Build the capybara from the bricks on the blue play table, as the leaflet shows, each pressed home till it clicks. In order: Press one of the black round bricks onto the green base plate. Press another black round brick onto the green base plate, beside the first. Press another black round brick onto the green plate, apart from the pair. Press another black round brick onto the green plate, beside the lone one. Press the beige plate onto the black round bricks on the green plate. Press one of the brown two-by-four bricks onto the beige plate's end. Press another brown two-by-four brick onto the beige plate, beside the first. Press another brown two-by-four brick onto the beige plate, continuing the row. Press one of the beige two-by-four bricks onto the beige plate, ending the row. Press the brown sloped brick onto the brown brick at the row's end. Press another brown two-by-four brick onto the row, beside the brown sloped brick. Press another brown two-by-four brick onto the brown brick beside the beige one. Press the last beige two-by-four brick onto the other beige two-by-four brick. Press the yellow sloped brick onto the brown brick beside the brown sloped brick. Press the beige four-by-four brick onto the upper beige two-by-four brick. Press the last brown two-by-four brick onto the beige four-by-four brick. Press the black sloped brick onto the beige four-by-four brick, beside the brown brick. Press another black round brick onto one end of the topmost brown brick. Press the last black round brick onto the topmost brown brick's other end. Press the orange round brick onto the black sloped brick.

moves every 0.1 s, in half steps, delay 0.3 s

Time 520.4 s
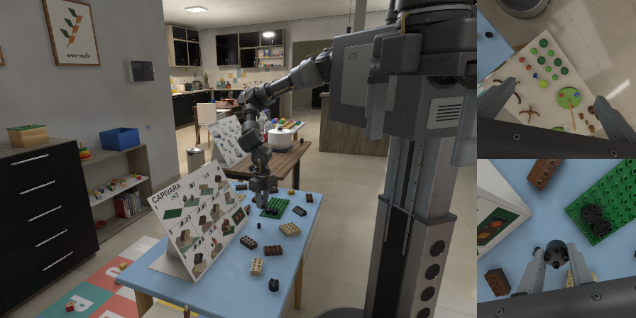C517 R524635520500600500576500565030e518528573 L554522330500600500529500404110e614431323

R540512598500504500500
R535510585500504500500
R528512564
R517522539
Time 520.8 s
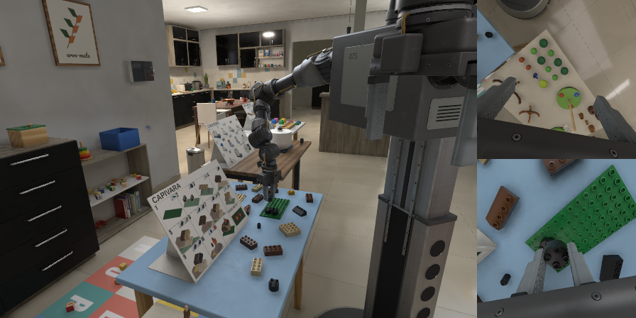C517 R534637541500600500578500563030e533523589 L554522330500600500529500404110e614430323

R506528515
R501520502
hold
R500500500
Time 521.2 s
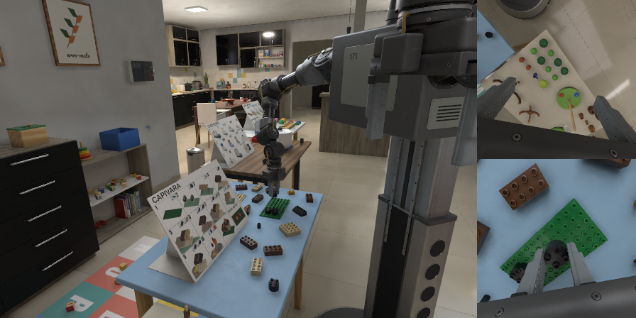C517 R539640553500600500579500562030e538521594 L554522330500600500529500404110e614430323

hold
R500502500
R500512500500502500500
R500522500
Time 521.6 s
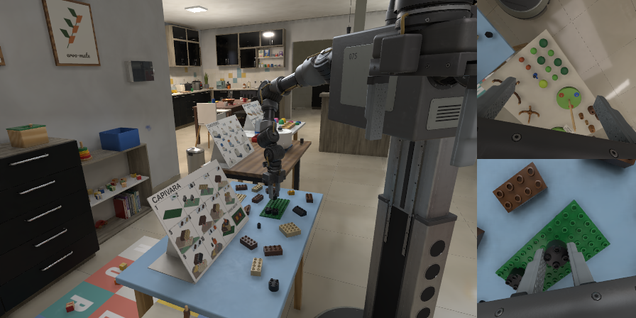C517 R539643553500600500579500562030e538523593 L554522330500600500529500404110e614430323

R499524498
R500522500
R500516500
R500510500e492506491
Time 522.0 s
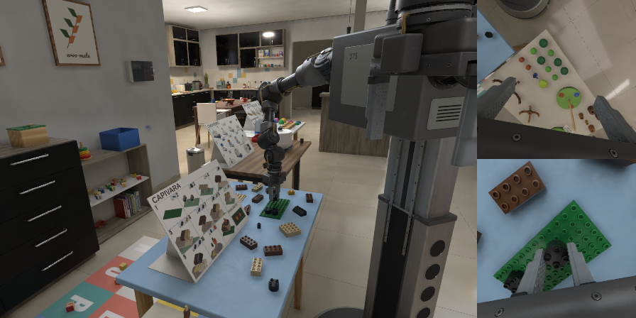C517 R539646553500600500579500561030e537525591 L554522330500600500529500404110e614430323

R500508500
R500510500
R500514500
R500516500
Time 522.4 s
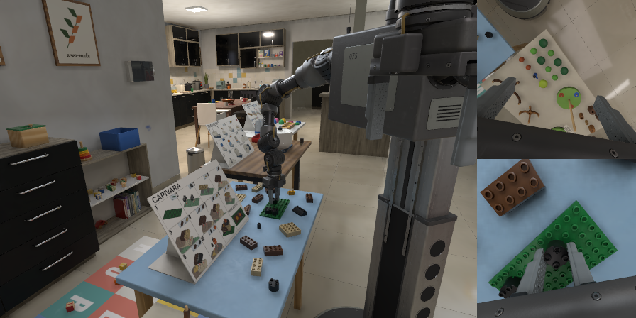C517 R539649553500600500579500561030e536527590 L554522330500600500529500404110e614430323

R500514500
hold
R500508500
R500504500
